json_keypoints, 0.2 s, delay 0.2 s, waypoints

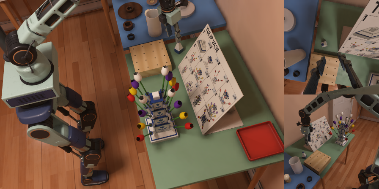R 665 140 140, 10 4 -99, 44 -90 1, 49. Base. Camera 437 -905 1212, 1 57 -82, 97 -20 -13
{"arm": {"points": [653.7, 135.6, 259.1, 650.1, 170.9, 139.3, 680.9, 108.8, 140.2]}, "base": [0.0, 0.0, 0.000]}

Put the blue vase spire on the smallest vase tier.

{"arm": {"points": [668.0, 179.9, 199.3, 667.0, 218.7, 80.7, 700.2, 159.1, 80.6]}, "base": [-0.4, 0.1, 0.000]}
